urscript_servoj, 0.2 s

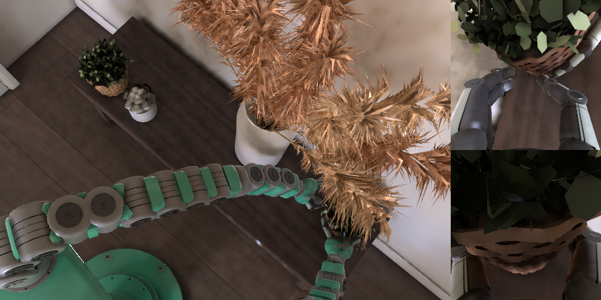R joints 14 37 7 11 116 20 -62, 873 -325 55, 85 43 -31, 45 -89 0, 126, tips 0 -80 143, 12 67 146, -12 64 147. L joints -19 34 -1 7 -92 -6 127, 873 -220 94, 53 -57 -62, -84 -26 -48, 35, tips 0 27 146, 12 -26 147, -12 -26 147. Camera 390 -175 1591, 21 21 -96, 75 -66 2
servoj([0.2464, 0.6382, 0.1145, 0.1890, 2.0269, 0.3558, -1.0801]) # right
rq_move(0) # right
set_thumb([0.000, -0.080, 0.143]) # right
set_index([0.012, 0.067, 0.146]) # right
set_middle([-0.012, 0.064, 0.147]) # right
servoj([-0.3351, 0.6006, -0.0214, 0.1202, -1.5977, -0.1129, 2.2129]) # left
rq_move(184) # left
set_thumb([0.000, 0.027, 0.146]) # left
set_index([0.012, -0.026, 0.147]) # left
set_middle([-0.012, -0.026, 0.147]) # left

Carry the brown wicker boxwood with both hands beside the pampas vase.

servoj([0.2457, 0.6381, 0.1148, 0.1891, 2.0275, 0.3559, -1.0812]) # right
rq_move(36) # right
set_thumb([0.000, -0.052, 0.151]) # right
set_index([0.012, 0.044, 0.151]) # right
set_middle([-0.012, 0.045, 0.151]) # right
servoj([-0.3451, 0.6028, -0.0177, 0.1164, -1.6131, -0.1121, 2.2330]) # left
rq_move(183) # left
